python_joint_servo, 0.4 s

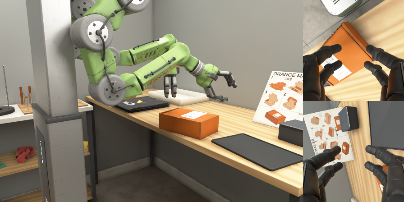R joints 0 -46 47 114 142 74 -1, 487 -266 1041, 77 -27 -58, -54 19 -82, 45, tips 18 -31 147, 18 31 147, -18 30 146, -18 -31 146. L joints -16 -23 86 45 63 -141 -48, 450 57 985, -7 -12 -99, 53 84 -14, 45, tips 18 30 147, 18 -30 146, -18 -31 147, -18 30 147. Torso joints 787. Base. Camera -310 -919 1211, 54 82 -21, 83 -55 -1
right.servo_j([0.001, -0.799, 0.828, 1.985, 2.473, 1.299, -0.024])
right.gripper.move(0.045)
right.move_thumb(0.018, -0.031, 0.147)
right.move_index(0.018, 0.031, 0.147)
right.move_middle(-0.018, 0.030, 0.146)
right.move_ring(-0.018, -0.031, 0.146)
left.servo_j([-0.277, -0.409, 1.504, 0.792, 1.106, -2.466, -0.846])
left.gripper.move(0.045)
left.move_thumb(0.018, 0.030, 0.147)
left.move_index(0.018, -0.030, 0.146)
left.move_middle(-0.018, -0.031, 0.147)
left.move_ring(-0.018, 0.030, 0.147)
torso.move(0.787)
base.move(0.000, 0.000, 0.000)

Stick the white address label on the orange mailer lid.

right.servo_j([0.080, -0.807, 0.853, 2.001, 2.538, 1.313, -0.113])
right.move_thumb(0.018, -0.030, 0.146)
right.move_index(0.018, 0.031, 0.146)
right.move_middle(-0.018, 0.031, 0.146)
left.servo_j([-0.123, -0.505, 1.553, 0.917, 1.199, -2.658, -0.856])
left.move_thumb(0.018, 0.031, 0.147)
left.move_middle(-0.018, -0.030, 0.147)
